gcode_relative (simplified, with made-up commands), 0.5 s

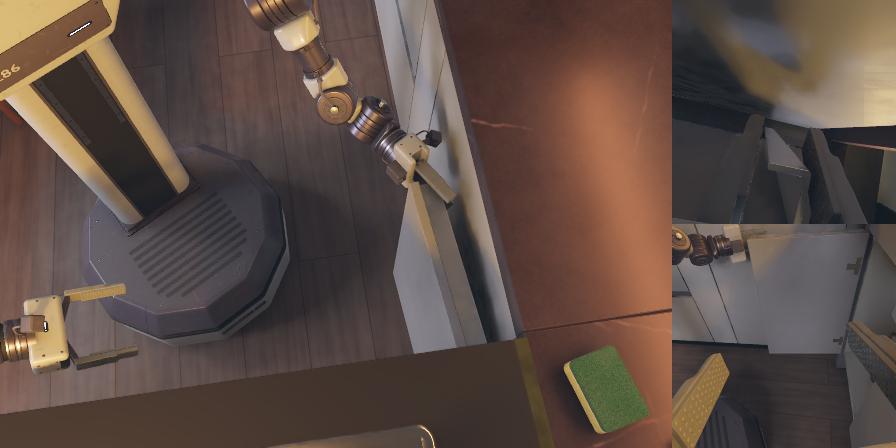R 338 -155 767, 34 87 -35, 94 -30 17, 104. L 503 414 699, 100 1 0, 0 0 100, 33. Camera 746 -1 1759, -30 20 -93, 62 78 -3

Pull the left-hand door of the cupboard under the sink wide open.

T1 G91 G1 X-0.1 Y0.6 Z0.1
T2 G91 G1 X-47.9 Y6.4 Z0.6 A-0.1 B-0.1 C0.0 S95.0
